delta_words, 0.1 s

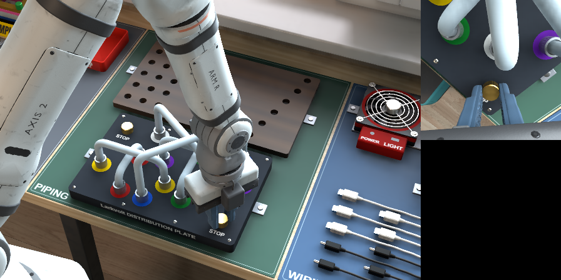R 11 907 641, 0 100 0, 87 0 50, 21. Camera 939, -1 74 67, 100 1 0

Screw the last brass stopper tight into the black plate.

R up 1 cw 26 close 21
